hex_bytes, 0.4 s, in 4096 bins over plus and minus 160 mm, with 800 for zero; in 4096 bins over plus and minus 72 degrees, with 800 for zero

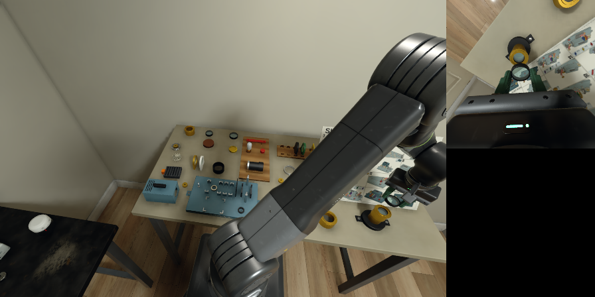R 578 601 362, 12 98 12, -71 0 70, 40. Base. Camera 751, 0 70 71, 100 0 0

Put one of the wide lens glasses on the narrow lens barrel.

8447ED902800800800B95800800800
